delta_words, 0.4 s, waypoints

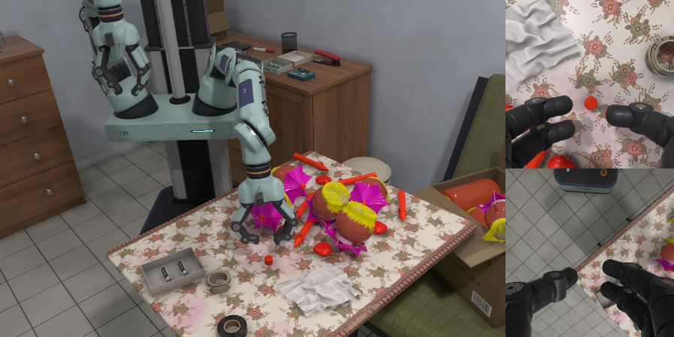R -370 430 1220, 0 100 0, 100 0 -10, 28, tips 0 -26 176, 15 25 178, -15 25 178. L -27 773 963, 4 97 -23, -100 3 -4, 35, tips 0 29 159, 15 -28 160, -15 -28 160. Camera 1562, -4 50 86, 100 8 0

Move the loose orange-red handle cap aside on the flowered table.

R right 0 open 1t500500500i500500500m500500500 L left 2 down 74 near 1 tipaway 1 open 1t500500500i500500500m500499501
